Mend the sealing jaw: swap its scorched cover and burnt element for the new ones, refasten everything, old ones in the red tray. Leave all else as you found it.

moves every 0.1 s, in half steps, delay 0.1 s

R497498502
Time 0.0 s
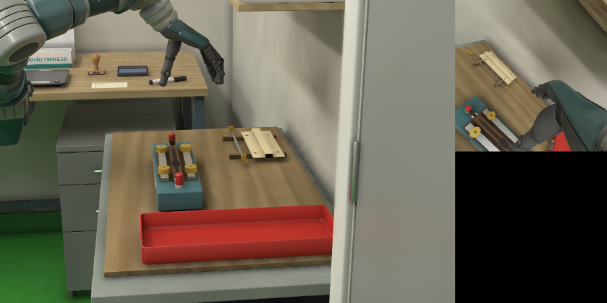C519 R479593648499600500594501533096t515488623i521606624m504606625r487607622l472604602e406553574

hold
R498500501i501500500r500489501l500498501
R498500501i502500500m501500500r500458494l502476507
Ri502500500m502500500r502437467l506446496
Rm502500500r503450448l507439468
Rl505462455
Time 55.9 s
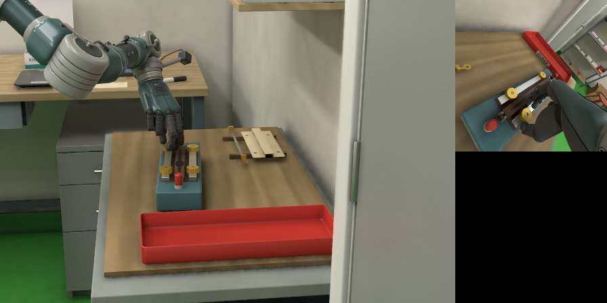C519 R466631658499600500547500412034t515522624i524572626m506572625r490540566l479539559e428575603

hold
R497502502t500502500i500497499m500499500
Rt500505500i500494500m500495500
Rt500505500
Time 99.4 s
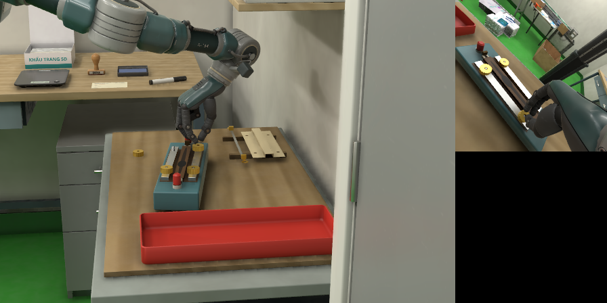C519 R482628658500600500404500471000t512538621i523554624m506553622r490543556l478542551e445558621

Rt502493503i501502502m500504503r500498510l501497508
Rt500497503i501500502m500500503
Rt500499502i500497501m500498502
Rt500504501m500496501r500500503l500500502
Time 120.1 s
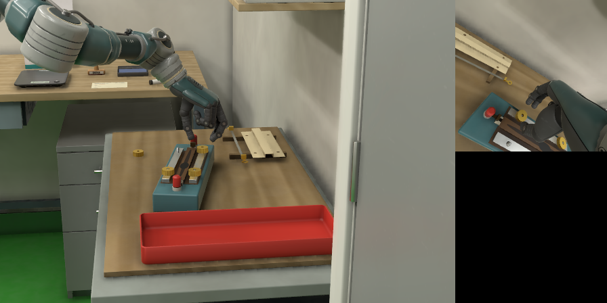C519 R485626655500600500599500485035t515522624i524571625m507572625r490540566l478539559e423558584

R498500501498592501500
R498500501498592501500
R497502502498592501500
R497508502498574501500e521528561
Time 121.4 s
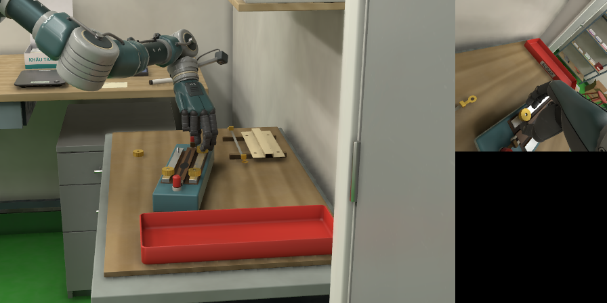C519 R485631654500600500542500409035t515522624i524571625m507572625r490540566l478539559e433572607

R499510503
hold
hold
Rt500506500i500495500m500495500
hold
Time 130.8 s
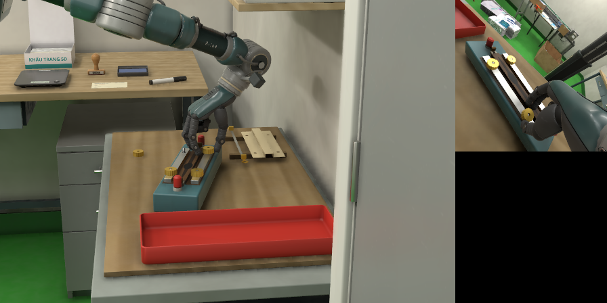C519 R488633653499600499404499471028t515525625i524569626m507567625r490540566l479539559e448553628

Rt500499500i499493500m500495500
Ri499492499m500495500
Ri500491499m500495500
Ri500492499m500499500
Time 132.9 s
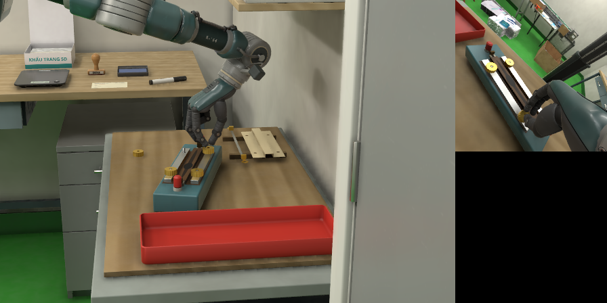C519 R488629653500600500404499471002t515538622i523554623m506555623r490541557l478542551e449550625

Rt499496503i501500502m500499503
R496498501t499499502i501499501m500498502
Rt500503501i500495500m500496501r500500503
Rt500505500m500496500
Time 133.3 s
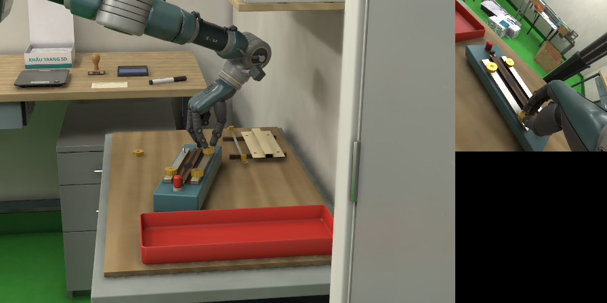C519 R488629653499600500404499471005t515535624i524554625m506554626r490540565l479539559e449550625

Rt500496500i500509500m500509500
Rt500489500i500517500m500515499
Rt500485500i500518500m500518500
Rm500511500
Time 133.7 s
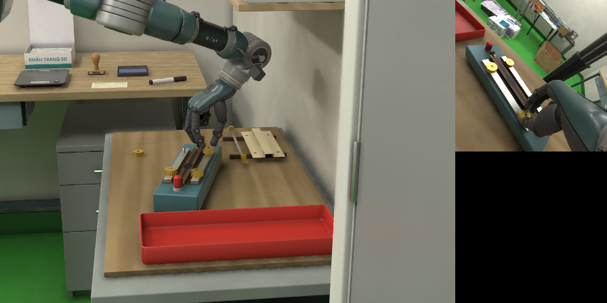C519 R488629653499600500404499471019t515530624i524564625m507563625r490540566l479539559e449550625

Rt500495500
hold
hold
hold
R498492504500506500500e499492503
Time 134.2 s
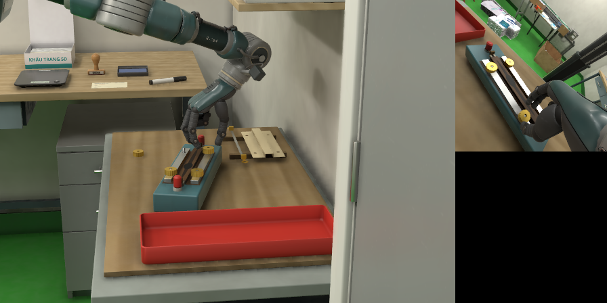C519 R488629653499600500404499471034t515522624i524571625m507571625r490540566l479539559e449550625

R496480505500520500500e502488496
R496476508499542498500t500495500i500505500m500505500
R494486513499566498500t500489500i500511500m500511500
R494494516500584500500t500485500i500515500m500515500
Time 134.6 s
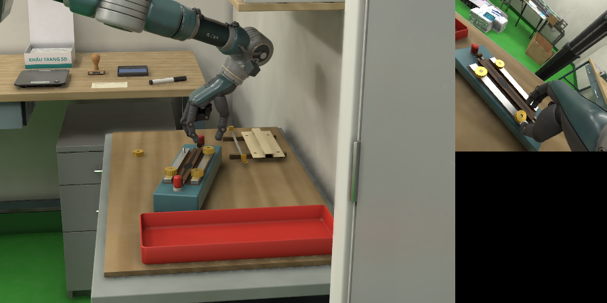C519 R488626654500600499400500492039t515520624i524574625m507574625r490540566l479539559e449548623

R495496518500590500500t500483500i500517500m500517500e484510453
R495496518500590500500t500482500i500517500m500517500e479504442
R493496519502590499500t500482499i500517500m500517500e475502433
R493498519502590499500t500486498i500512499m500514500
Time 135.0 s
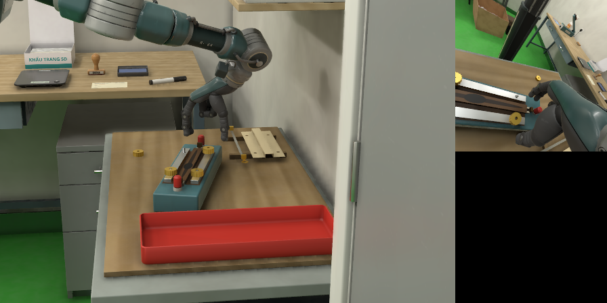C519 R487625658499600499416500554083t515498625i524596626m507596626r490540566l479539559e445550613

R493498519501590497500i500507499
R493498519501590497500
R493498519502590499500e457490430
R493500519502592499500e463482440
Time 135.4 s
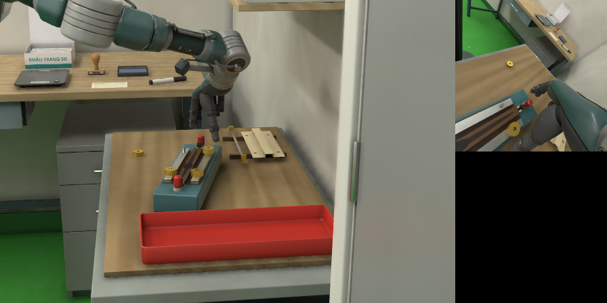C519 R486625661499600499467501594096t515488623i524606624m507606626r490540566l479539559e437550597

R493498519499592498500e471472452
R493498519499582498500e484460468
R494498516502566499500e492462481
R494498513502556499500
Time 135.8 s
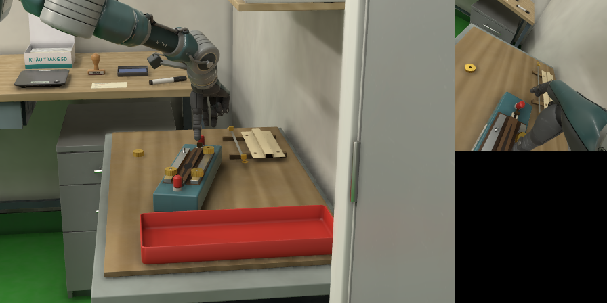C519 R485625665499600499528502596096t515488623i524606624m507607626r490540566l479539559e431544587

R495498510500552500500e499480496
R493498512500552500500e494508494
R492500513500552500500e485538491
R494500513500554500500e480556492
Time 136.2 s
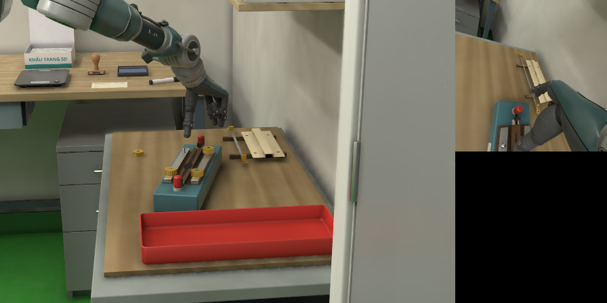C519 R485625667498600499561502579096t515488623i524606624m507607626r490540566l479539559e431540586

R497500514499564498500e481568500
R498500516499578498500e492568517
R498498518499588498500e508558533
R496498519499592498500e520550549
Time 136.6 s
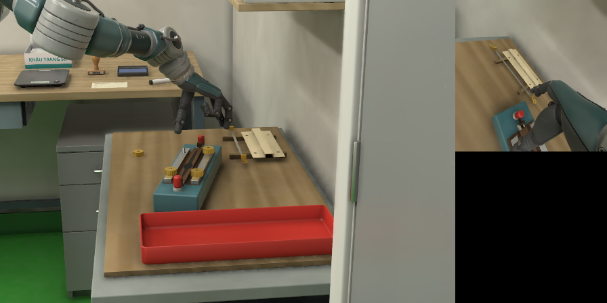C519 R484625670498600500592502540096t515488623i524606624m507607626r490540566l479539559e428553586

R497510517499580498500e523544554
R495530515499558498500
R496542508499534498500
R497542502500514500500
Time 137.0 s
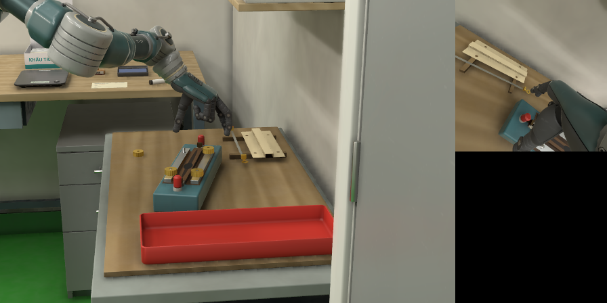C519 R484629673499600500600501490096t515488623i524606624m507607626r490540566l479539559e431563597

R497530499498504501500
hold
R498502504
hold
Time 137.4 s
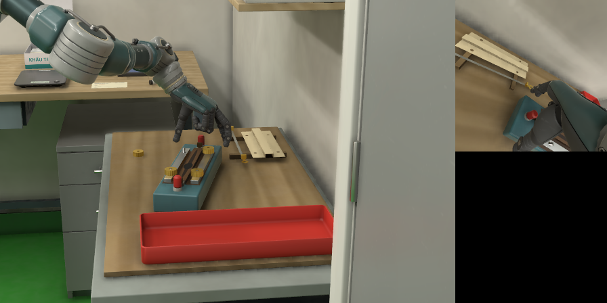C519 R484634673499600500599501487096t515488623i524606624m507607626r490540566l479539559e431567599

hold
hold
R498508501
R498516501
R497522502
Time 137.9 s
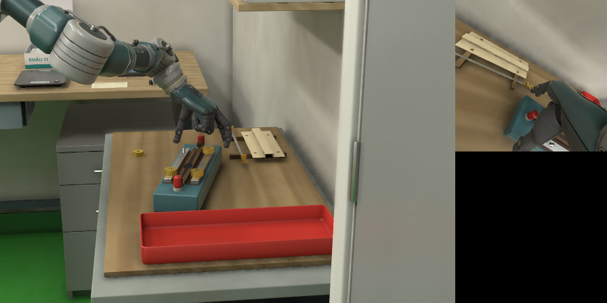C519 R484635673499600500599501487096t515488623i524606624m507607626r490540566l479539559e431567600

R498520501
R498520501
R498520501
hold
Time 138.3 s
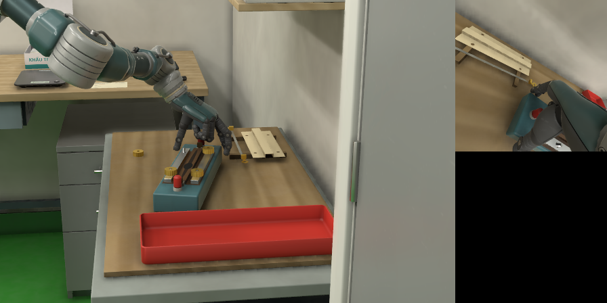C519 R484640673499600500599501487096t515488623i524606624m507607626r490540566l479539559e431569600

hold
hold
Rt500510502m500495500
hold
hold
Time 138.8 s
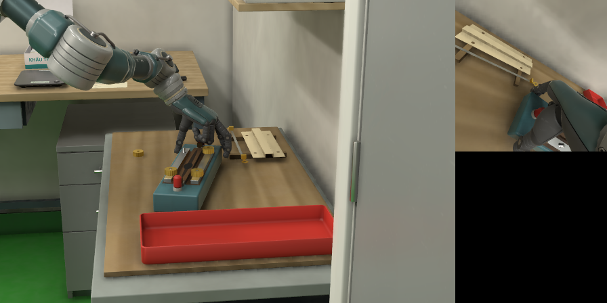C519 R484641673499600500599501487096t515492624i524606624m507604626r490540566l479539559e430570601

R498500501t501500500m500496500
Rt500499500m500496499
Rm500496499
Rt500503501m500501500
Rt501520503i499492503m500493501r500500498l500501499
Rt501537501i499484504m500484500r500500497l500501498
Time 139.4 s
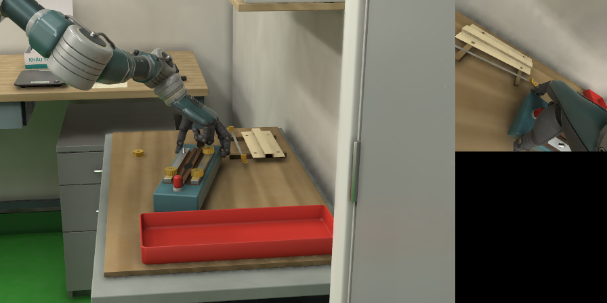C519 R484641673499600500599501487095t515493624i524606624m507600625r490540566l479539559e430570601

Rt502549497i499477505m499477499l501500497
R499496503t502546497m499476498r500500497l501500497
R501488502r500500497
R497484502500498500500i499477504r500500497l500500498e504486495
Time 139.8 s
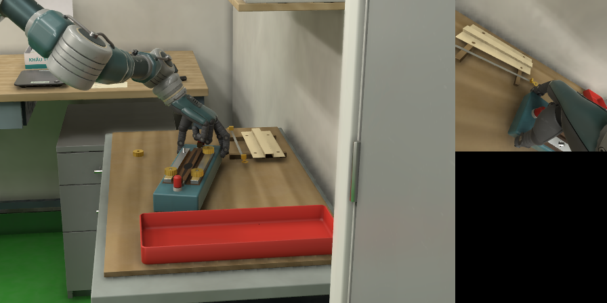C519 R484641673499600500599501487089t515497625i524604625m506599625r490540562l479539556e430570601

R486482504500494500500r500500497l500500498
R476482506500490500500
R468488509501486502500i499479504m500477498r500501497l500501498
R467490512501484502500
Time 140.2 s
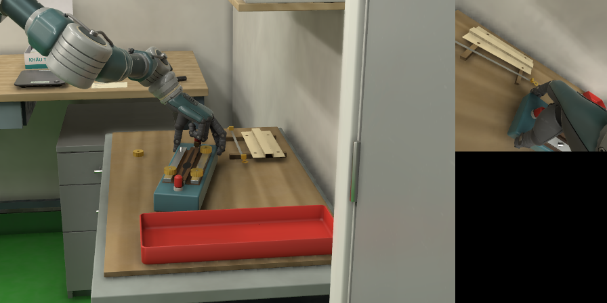C519 R481639673500600500600500492089t515497625i523603625m506598626r490540559l479539553e430569599

R467482515501484502500
R468482516499484503500r500501499l500501499
R467486519499482503500
R468492516499482503500
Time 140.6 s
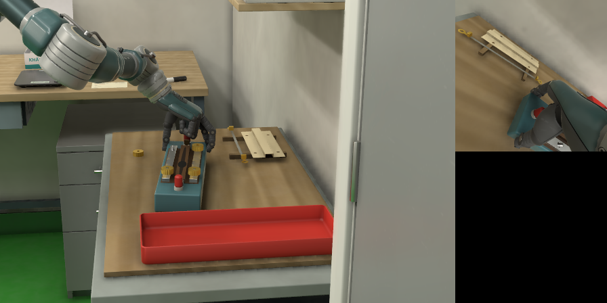C519 R474638674500600500600500502089t515497625i523603625m506598626r490541557l478541552e428568596

R469492511499484503500t501546497r499501499l500501499
R469492508499486503500
R471494510501486502500e499492491
R478500510501488502500e501494497
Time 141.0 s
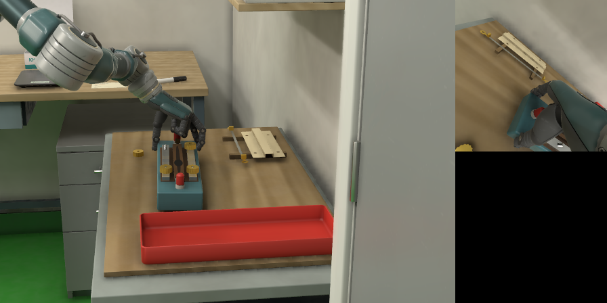C519 R468638676500600500599500513089t516497625i522603625m505598626r490542556l478542551e426568594

R489504509t499546497i501480504m501478498r500501499e500498500
R496504508e501500502
Re504496502
R499506506t499524501i501490503m501489500
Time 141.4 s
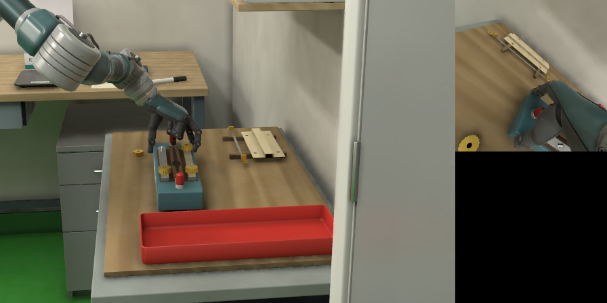C519 R466640676501600501599499516089t516497625i522603625m505598626r490543556l478542551e426569593

Rt500499500i499500500m500499500r500499500
Ri500502499m500501500
Rt500499500m500502500
Ri501502499m500503500
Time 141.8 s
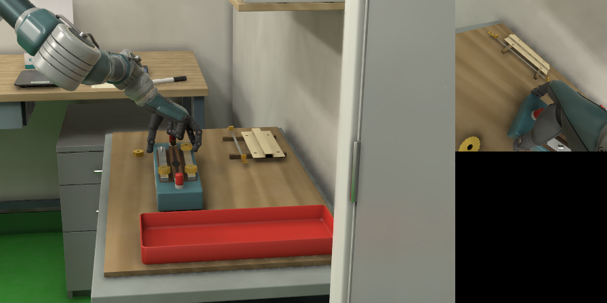C519 R467640677501600501599499516094t515492624i521603625m505598626r490542556l478542551e426569594

Rt501500500m500503500
R494504499t501499500m500504500
Ri501502499
Ri501503499
Rt500501500
Rt500502500i501503499
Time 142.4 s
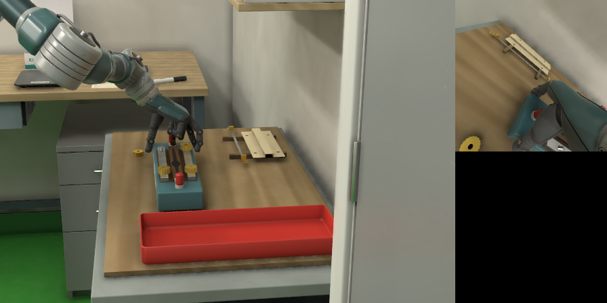C519 R467640677500600501599500517096t516490624i522604625m505603626r490542556l478542551e426568594

hold
Rt500502500
Rt500500501
hold
hold
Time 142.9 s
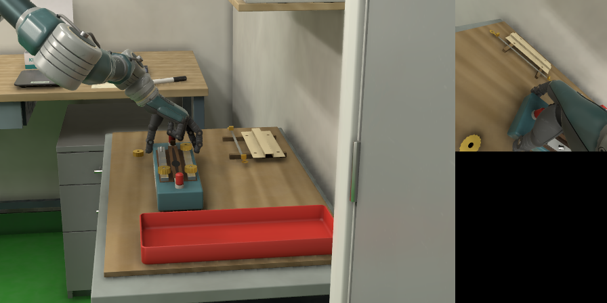C519 R466641677499600501599501517096t516491624i523606624m505603626r490542556l478542551e426568594

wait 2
Rt499501500
hold
Ri499500500
Rt500502500
hold
Rt500503501i500499500
Rt500503501
hold
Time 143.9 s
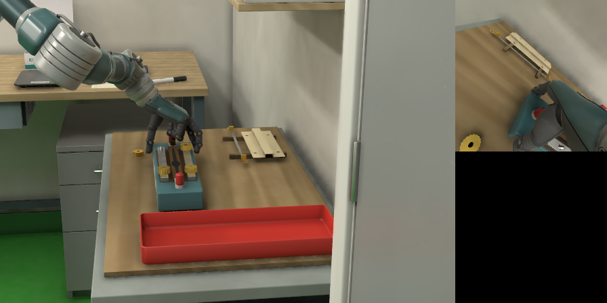C519 R466641677499600501599501517096t516492624i522606624m505603626r490542556l478542551e426568594

Rt500505501
hold
Rt500506501
hold
Rt501506502
Rt501507502
hold
